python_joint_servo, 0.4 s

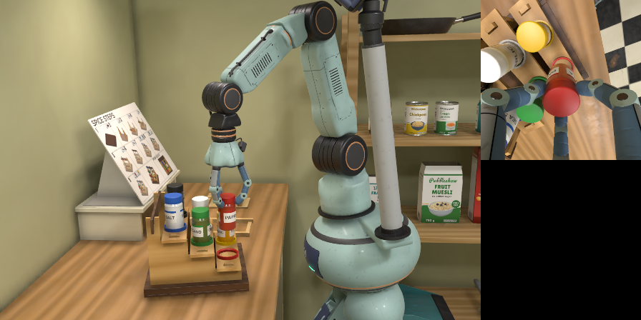R joints -30 0 118 -6 55 -82, 320 178 1059, 0 -1 -100, -41 91 -1, 38, tips 0 -28 146, 24 15 146, -21 12 146. Torso joints 270. Base. Camera 428 1373 1445, -12 -97 -23, -99 13 -3
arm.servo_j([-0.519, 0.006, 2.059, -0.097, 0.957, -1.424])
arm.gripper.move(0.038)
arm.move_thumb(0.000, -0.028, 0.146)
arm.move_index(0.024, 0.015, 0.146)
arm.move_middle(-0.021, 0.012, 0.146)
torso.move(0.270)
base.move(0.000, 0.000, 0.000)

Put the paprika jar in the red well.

arm.servo_j([-0.529, 0.098, 2.108, -0.105, 0.810, -1.442])
arm.gripper.move(0.023)
arm.move_thumb(0.000, -0.016, 0.142)
arm.move_index(0.008, 0.005, 0.139)
arm.move_middle(-0.006, 0.005, 0.140)
